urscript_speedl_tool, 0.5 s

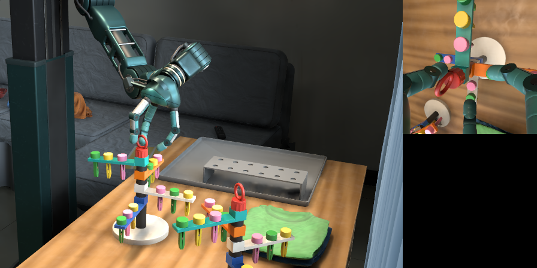R -111 470 1324, -27 92 -29, 64 39 66, 58, tips 0 -41 154, 30 17 152, -31 18 152. Base. Camera 702, 1 32 95, 100 -5 0

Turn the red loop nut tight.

speedl(in_tool([-0.033, 0.035, -0.014, 0.00, 0.00, 0.00]), a=5)
rq_move(164)
set_thumb([0.000, 0.009, -0.003])
set_index([0.000, 0.000, 0.000])
set_middle([0.000, 0.000, 0.000])
set_base([0.000, 0.000, 0.000])
